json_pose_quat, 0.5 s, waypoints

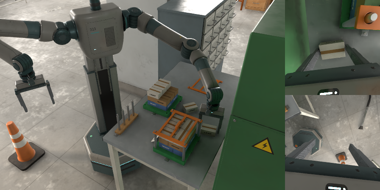R 382 -465 283, 0 0 -100, 0 -100 0, 128. L 753 389 28, 0 0 -100, -73 -68 0, 98. Base. Camera 1507 -358 1070, -73 32 -61, 43 90 -4
{"right": {"position": [0.382, -0.465, 0.283], "rotation": [0.001, -1.000, 0.000, 0.001], "gripper": 0.128}, "left": {"position": [0.753, 0.389, 0.028], "rotation": [0.001, -0.916, 0.401, -0.002], "gripper": 0.098}, "base": [0.000, 0.000, 0.000]}

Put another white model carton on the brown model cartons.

{"left": {"position": [0.752, 0.390, 0.033], "rotation": [0.001, -0.918, 0.397, -0.001], "gripper": 0.075}}
